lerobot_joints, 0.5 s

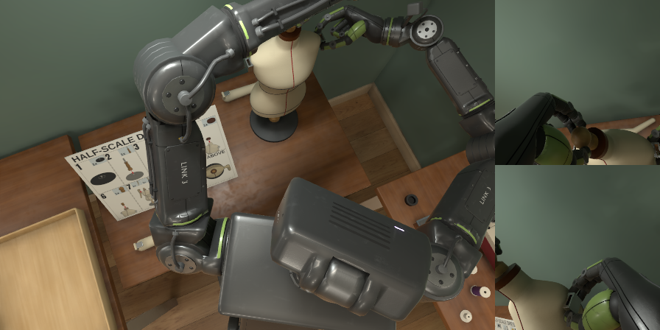R joints 81 36 -75 76 141 -48 14, 548 -7 411, -46 82 -35, 87 50 1, 19, tips 15 28 124, 23 62 125, 7 62 125, -10 43 56, -22 42 51. L joints 144 4 -121 72 112 -101 104, 499 76 541, 1 0 -100, -57 -82 -1, 24, tips 15 -27 124, 24 -66 126, 6 -66 124, -10 -40 59, -21 -39 54. Torso joints 466. Base. Camera 37 95 1109, 25 5 -97, 13 -99 -1
{"right_j1.pos": 81.4, "right_j2.pos": 35.5, "right_j3.pos": -75.0, "right_j4.pos": 76.0, "right_j5.pos": 140.7, "right_j6.pos": -47.9, "right_j7.pos": 13.8, "right_grip.pos": 20, "right_thumb_x.pos": 15.2, "right_thumb_y.pos": 27.9, "right_thumb_z.pos": 124.5, "right_index_x.pos": 23.5, "right_index_y.pos": 62.4, "right_index_z.pos": 124.9, "right_middle_x.pos": 6.8, "right_middle_y.pos": 61.9, "right_middle_z.pos": 125.1, "right_ring_x.pos": -9.7, "right_ring_y.pos": 43.0, "right_ring_z.pos": 55.9, "right_little_x.pos": -22.0, "right_little_y.pos": 41.8, "right_little_z.pos": 51.2, "left_j1.pos": 144.4, "left_j2.pos": 4.1, "left_j3.pos": -121.1, "left_j4.pos": 72.0, "left_j5.pos": 111.8, "left_j6.pos": -100.7, "left_j7.pos": 103.6, "left_grip.pos": 25, "left_thumb_x.pos": 14.5, "left_thumb_y.pos": -27.1, "left_thumb_z.pos": 124.2, "left_index_x.pos": 24.1, "left_index_y.pos": -66.1, "left_index_z.pos": 125.5, "left_middle_x.pos": 6.0, "left_middle_y.pos": -65.9, "left_middle_z.pos": 124.5, "left_ring_x.pos": -9.6, "left_ring_y.pos": -40.3, "left_ring_z.pos": 59.3, "left_little_x.pos": -21.0, "left_little_y.pos": -39.4, "left_little_z.pos": 53.8, "t1.pos": 465.9, "forward.pos": 0.0, "left.pos": 0.0, "turn_left.pos": 0.0}

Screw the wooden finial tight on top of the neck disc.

{"right_j1.pos": 81.5, "right_j2.pos": 35.5, "right_j3.pos": -75.0, "right_j4.pos": 76.0, "right_j5.pos": 140.7, "right_j6.pos": -47.9, "right_j7.pos": 13.9, "right_grip.pos": 5, "right_thumb_x.pos": 15.7, "right_thumb_y.pos": 41.7, "right_thumb_z.pos": 120.6, "right_index_x.pos": 22.6, "right_index_y.pos": 58.0, "right_index_z.pos": 123.6, "right_middle_x.pos": 5.8, "right_middle_y.pos": 53.6, "right_middle_z.pos": 122.4, "right_ring_x.pos": -9.8, "right_ring_y.pos": 43.2, "right_ring_z.pos": 55.7, "right_little_x.pos": -21.3, "right_little_y.pos": 40.9, "right_little_z.pos": 52.0, "left_j1.pos": 145.1, "left_j2.pos": 11.3, "left_j3.pos": -117.0, "left_j4.pos": 80.5, "left_j5.pos": 106.8, "left_j6.pos": -91.9, "left_j7.pos": 91.0, "left_grip.pos": 10, "left_thumb_x.pos": 16.3, "left_thumb_y.pos": -38.8, "left_thumb_z.pos": 121.4, "left_index_x.pos": 23.1, "left_index_y.pos": -59.8, "left_index_z.pos": 123.8, "left_middle_x.pos": 5.9, "left_middle_y.pos": -62.9, "left_middle_z.pos": 123.3, "left_ring_x.pos": -9.9, "left_ring_y.pos": -41.6, "left_ring_z.pos": 56.7, "left_little_x.pos": -21.4, "left_little_y.pos": -41.2, "left_little_z.pos": 50.8, "t1.pos": 465.8, "forward.pos": 0.0, "left.pos": 0.0, "turn_left.pos": 0.0}
